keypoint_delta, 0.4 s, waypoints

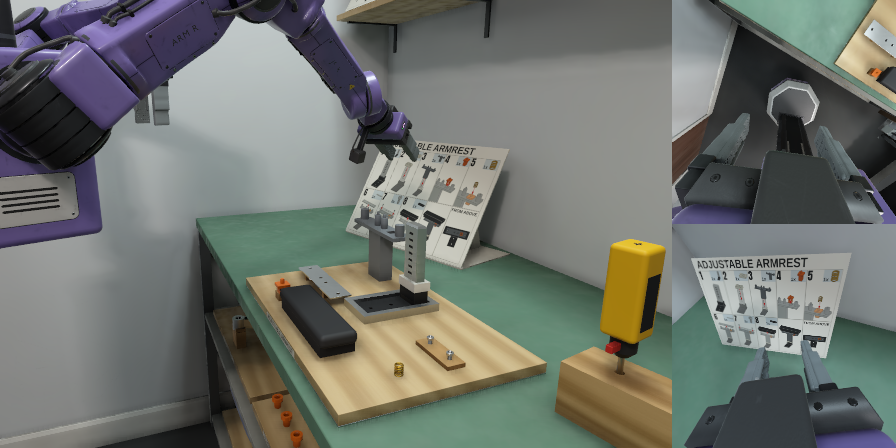R 145 117 1100, 48 58 66, 82 -3 -58, 47. L -374 41 1037, 0 100 0, 64 0 -77, 94. Base. Camera 380, 0 24 97, 100 0 0

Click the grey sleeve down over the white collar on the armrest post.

R477497504469578417475559429 L500500500 B500500500
